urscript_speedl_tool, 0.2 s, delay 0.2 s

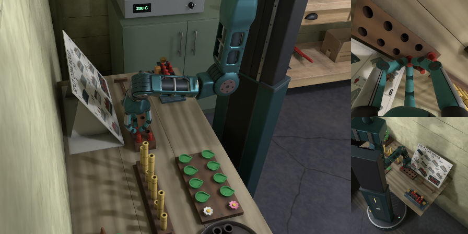R -91 857 958, 0 100 0, 37 0 -93, 9, tips 0 -13 152, 11 6 153, -11 7 153. Base. Camera 1741, 4 64 77, 100 -6 0

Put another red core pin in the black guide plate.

speedl(in_tool([0.001, 0.000, -0.099, 0.00, 0.00, 0.02]), a=5)
rq_move(255)
set_thumb([0.000, 0.000, 0.000])
set_index([0.000, 0.000, 0.000])
set_middle([0.000, 0.000, 0.000])
set_base([0.000, 0.000, 0.00])
